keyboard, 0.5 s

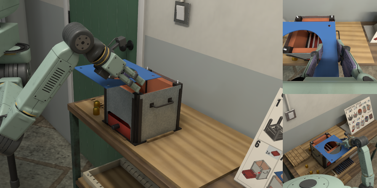R -13 366 967, 60 65 46, 60 2 -80, 37. Base. Camera 600, 1 39 92, 100 -4 0

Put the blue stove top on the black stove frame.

> d10 f4 k1 l1 x37
